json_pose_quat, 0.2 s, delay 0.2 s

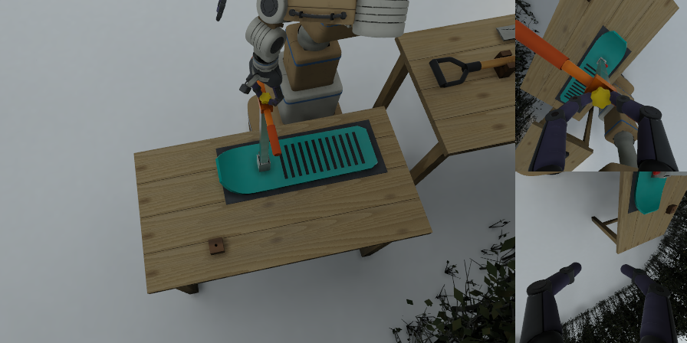R 345 -64 354, 43 36 -83, 13 88 45, 60, tips 0 -38 146, 0 38 147. L 285 397 499, -1 0 -100, 64 -77 -1, 21, tips 0 19 145, 0 -19 146. Base. Camera 421 947 1379, -7 -36 -93, -98 21 -1
{"right": {"position": [0.345, -0.064, 0.354], "rotation": [0.201, 0.116, 0.949, 0.213], "gripper": 0.060, "thumb": [0.000, -0.038, 0.146], "index": [0.000, 0.038, 0.147]}, "left": {"position": [0.285, 0.397, 0.499], "rotation": [0.002, -0.941, -0.339, 0.003], "gripper": 0.021, "thumb": [0.000, 0.019, 0.145], "index": [0.000, -0.019, 0.146]}, "base": [0.000, 0.000, 0.000]}

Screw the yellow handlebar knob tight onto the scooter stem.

{"right": {"index": [0.000, 0.038, 0.146]}, "left": {"position": [0.286, 0.397, 0.500], "rotation": [0.001, -0.995, 0.095, 0.000], "gripper": 0.006, "thumb": [0.000, -0.004, 0.134], "index": [0.000, 0.017, 0.126]}}
